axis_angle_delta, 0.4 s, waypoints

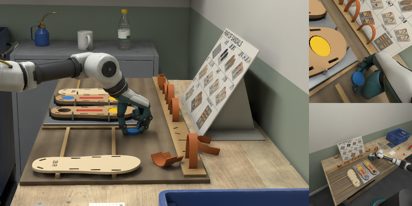R 467 -562 26, 0 0 -100, 98 -21 0, 31, tips 15 23 124, 23 68 125, 6 69 124, -10 40 59, -21 40 53. Base. Camera -475 -1600 525, 67 68 -29, 72 -70 3

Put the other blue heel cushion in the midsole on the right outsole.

position: -0.6 1.6 3.7; rotation: -0.14 0.06 -0.99 2.6; gripper: 1.6; thumb: 0.1 1.4 -0.4; index: -0.1 -0.6 -0.1; middle: 0.0 -0.5 -0.2; ring: 0.0 0.1 -0.2; little: 0.0 0.1 -0.1
base: 0.0 0.0 0.0
